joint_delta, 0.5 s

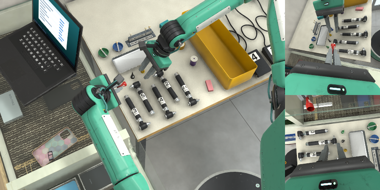R joints -24 113 14 118 -81 42 -2, 549 -398 104, 43 22 -88, 59 -80 8, 29. L joints 90 -12 -81 43 -58 72 -102, 631 -286 165, -27 -67 -69, -54 70 -46, 4. Torso joints 573. Camera 483 265 1137, 5 -48 -88, -99 -12 1

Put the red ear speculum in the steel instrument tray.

R482570554537401411600503 L500499500499500500500496
